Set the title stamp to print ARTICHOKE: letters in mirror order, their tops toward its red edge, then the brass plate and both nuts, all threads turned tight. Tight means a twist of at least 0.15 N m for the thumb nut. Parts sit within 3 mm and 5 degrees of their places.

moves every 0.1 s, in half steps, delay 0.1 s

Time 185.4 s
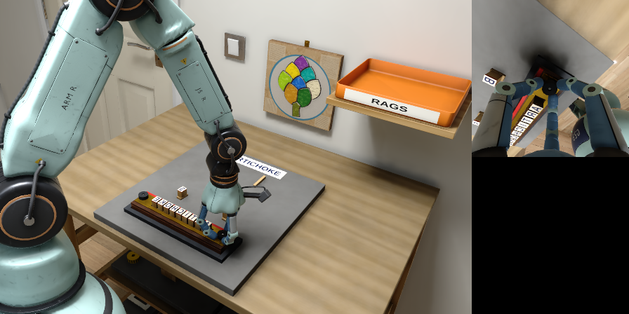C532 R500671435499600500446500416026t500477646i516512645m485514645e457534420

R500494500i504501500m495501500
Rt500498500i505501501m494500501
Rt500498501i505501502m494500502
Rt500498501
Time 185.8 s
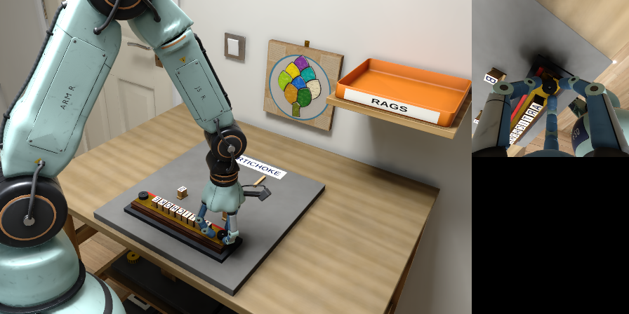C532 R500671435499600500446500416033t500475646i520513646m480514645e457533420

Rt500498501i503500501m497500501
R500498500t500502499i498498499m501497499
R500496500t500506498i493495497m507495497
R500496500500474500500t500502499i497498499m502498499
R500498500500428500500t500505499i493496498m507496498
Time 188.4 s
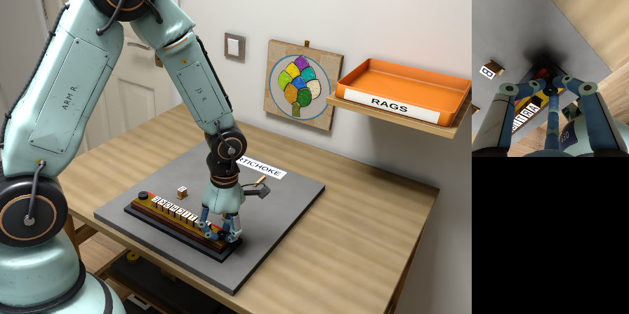C532 R500672435499600500453500411019t500483645i516503645m489515645e458534420

R500498498500514500500t500513493i477500489m512481490
Rt500514493i475501488m512480489
hold
Ri475503489m511478489
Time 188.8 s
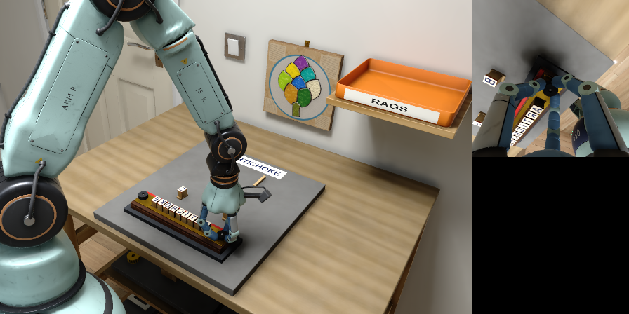C532 R500672435500600500446500416019t500483645i517502645m490516645e458534420

R498500500t500507497i488499495m508492496
Rt500500499i500499500m501500500
Rt500498500i502501500m498501500
Rt500496500i503503500m496501500
Rm496501500
hold
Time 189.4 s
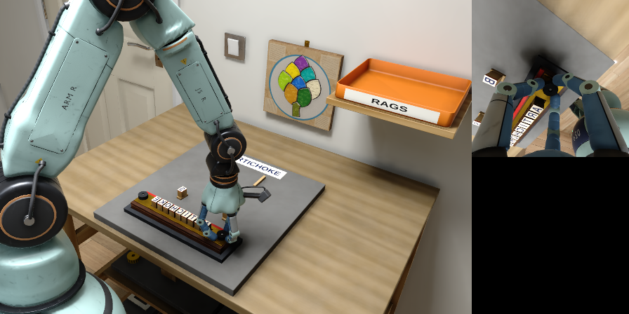C532 R500672435500600500446500416025t500479645i520503645m487517645e457534420

hold
Ri501503501m497498501
R500500500500474500500t500498501i501505501m495497501
R500500500500426500500t500497501i501506501m495496501
R500500500500394500500m496498501
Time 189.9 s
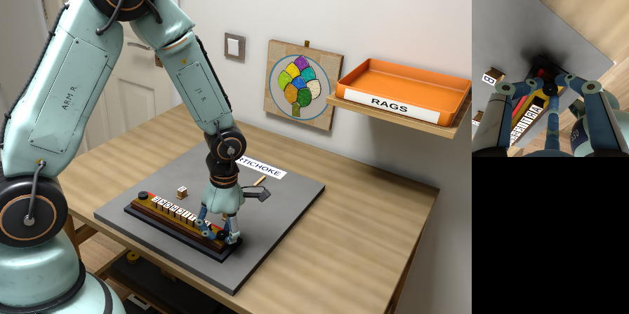C532 R499672435499600500468500405029t500477646i521508646m483514645e457534420

R500500500500386500500m496499501
R500500500500410500500i496500500m501497501
R500500500500456500500t500499501
hold
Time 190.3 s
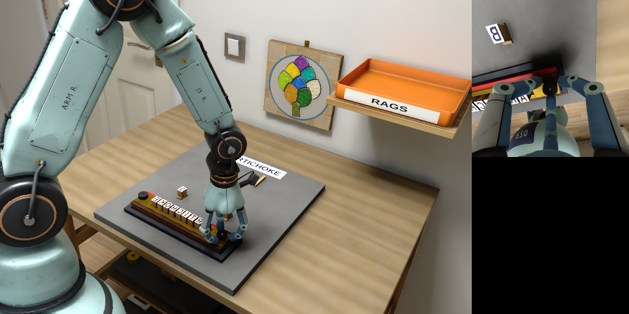C532 R499672435499600500529500404029t500476646i519510646m481511646e457534420

Rt500499500i496498500m504498500
Rt500504498i496498498m505497498
Rt500512495i487493493m514492493
Rt500519492i480488487m521488487
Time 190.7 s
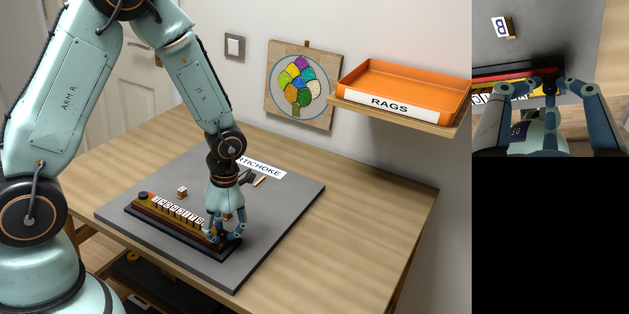C532 R500672435499600500529500404022t500479645i515509645m484509646e457534420

R500500500t500517493i479488487m522487486
Rt500515493
Rm520488487
R500500500500510500500
R500500500500532500500
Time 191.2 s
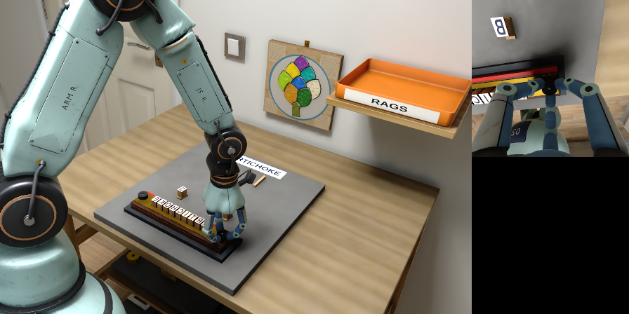C532 R500672435499600500527500404019t500481645i515508645m486509645e458534420

R500500500500546500500
R500500500500550500500i479491487m518486487
R502500500500552500500i477492487m516485488
R502500500500552500500i475494487m515484488
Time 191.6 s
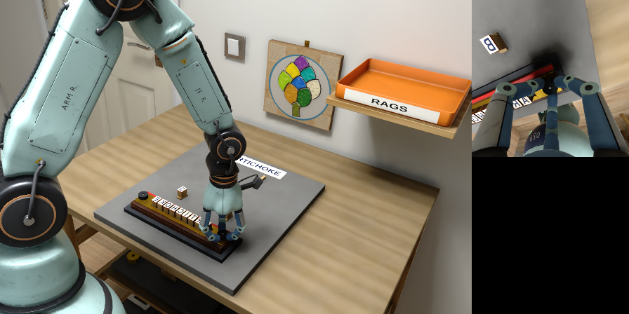C532 R499672435499600500486500401019t500481645i518504645m489511645e457534420

R502500500500550500500
R500500500498550500500i475497487m514482488
R498498500498544500500i476499488m515480487
R498498500500538500500i476502488m514478487
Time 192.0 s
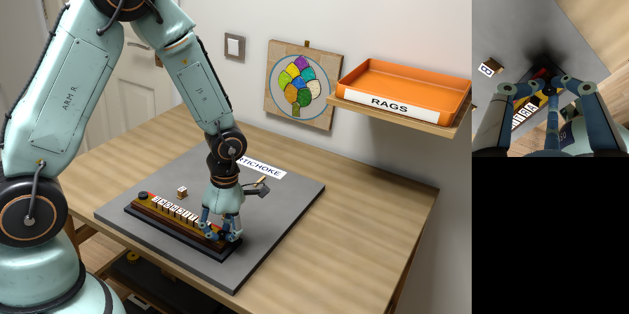C532 R500672435499600500457499410018t500482644i515501644m489514645e458534421

R500498500500528500500
Ri475504488m512475487
Ri475505489m511473487
Rt501514493i475506489m510472487
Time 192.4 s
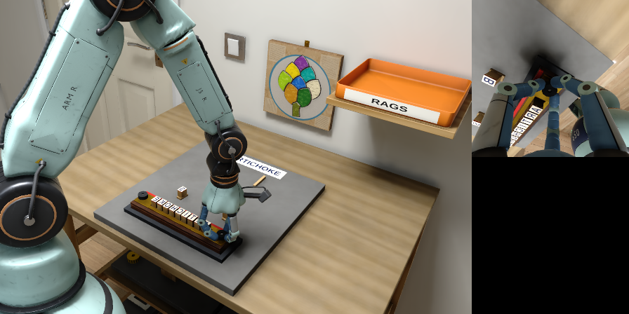C532 R500672435499600500446499416018t500482644i515501644m489514645e458534420

Rt501514493i474507489
Rt500507497i488499495m509488494
Rt500500499i500499500m501500500
Rt500498500i502501500m499501500
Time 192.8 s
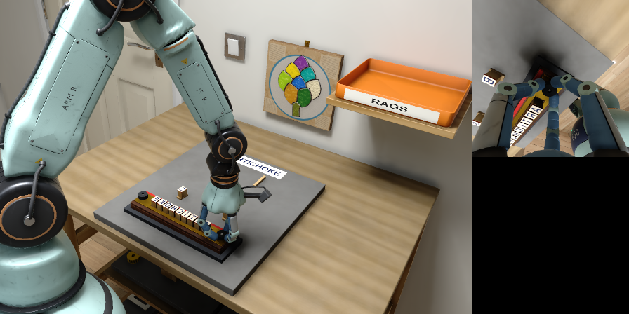C532 R500672435499600500447499415019t500482644i516500644m489515645e458534421

Rt500497500i502502500m497501500
R500500500
hold
R500498500i502503500m497501500
R500494500i502502500m498501500
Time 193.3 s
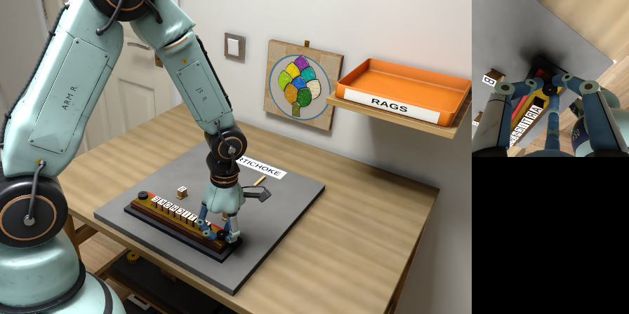C532 R500672435499600500446499416025t500479644i518502644m486516645e457534420

R500494500
Rt500498501i503505501m496500501
Rt500496502i503507502m494498501
Rt500496502i503508502m493498501
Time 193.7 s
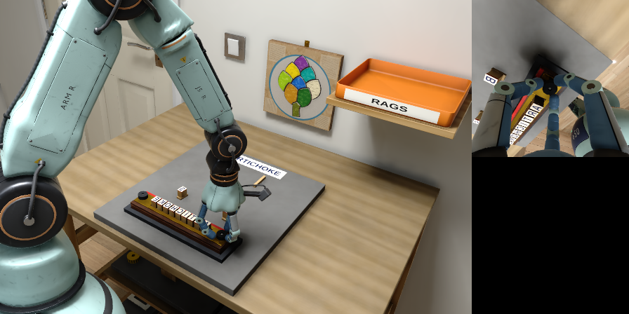C532 R500671435499600500446499416030t500477645i521507645m482516646e457533420

Rt500496501m495498501
R500496500t500487501i510509501m488504501
R500492500t500477500i519513500m480509500
R504482498502500498500t500480500m482509500
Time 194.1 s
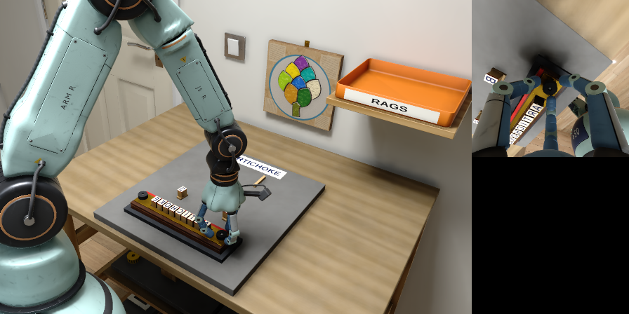C532 R500670435499600500446499416045t500469647i526514647m474516647e456533420

R514470497502500496500
R531460493503500492500i505503500
R557452491507498485500
R583448486510498479500
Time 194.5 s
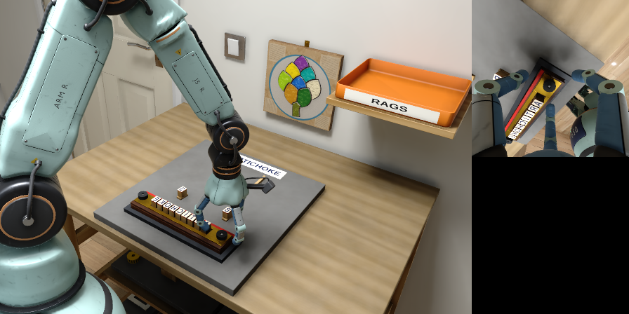C532 R507662434506600503447506416079t500452647i541524647m459524647e452530416

R601448482510498473500
R615448479509496467500
R621450479507496465500
R623448478507496463500
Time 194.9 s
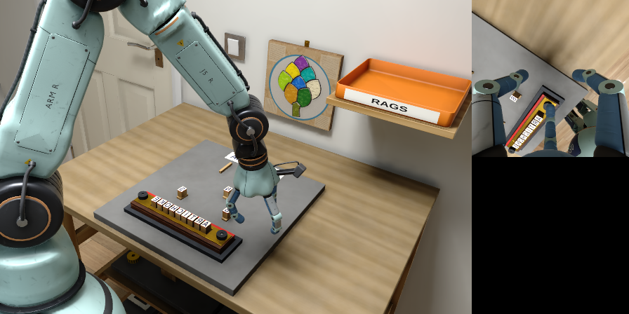C532 R531650430528596510452523415080t500452647i542524647m459524647e453529411

R621448481505498463500
R611452482503498466500
R599458485503498470500
R577468489502500476500
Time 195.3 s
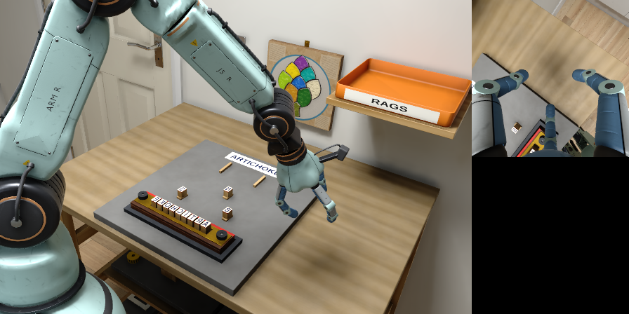C532 R554641426548587513460535415080t500452647i542524647m459524647e458530409

R554478493500500482500
R530488497
R512496499500500496500
hold
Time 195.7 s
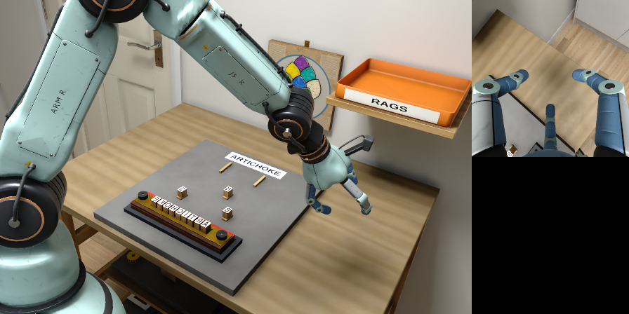C532 R564636424556582514464539415080t500452647i542524647m459524647e460532409

hold
hold
hold
R500500500
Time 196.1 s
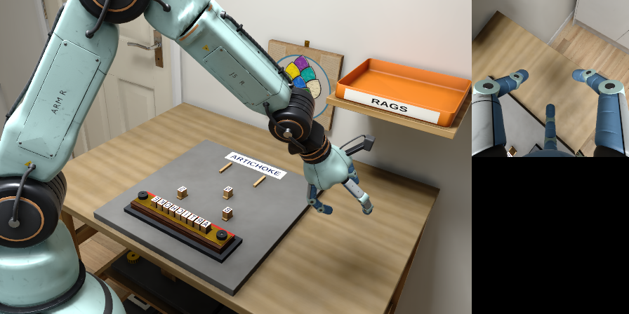C532 R564636424557581513464539415080t500452647i542524647m459524647e460532409

hold
hold
hold
hold
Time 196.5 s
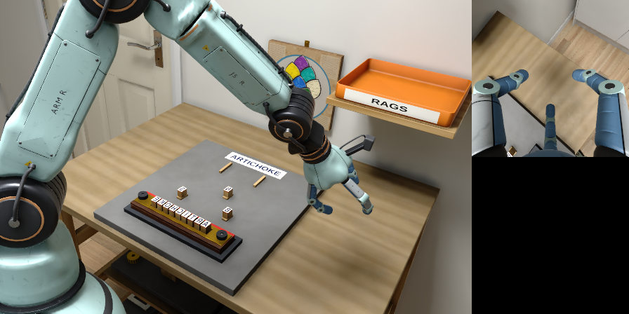C532 R564636424557581513464539415080t500452647i542524647m459524647e460532409

hold
hold
hold
hold
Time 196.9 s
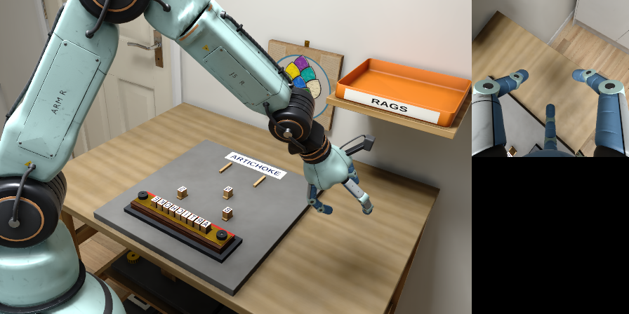C532 R564636424557581513464539415080t500452647i542524647m459524647e460532409

done
